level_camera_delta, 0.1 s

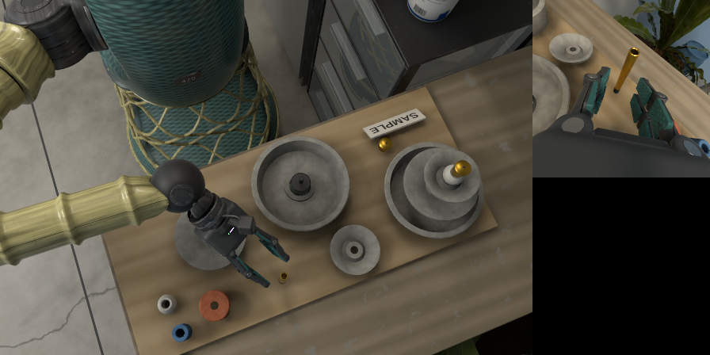R -4 892 78, 61 63 -48, -62 0 -79, 46. Camera 1800, 0 97 26, 100 0 0

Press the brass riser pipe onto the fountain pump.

R515510488
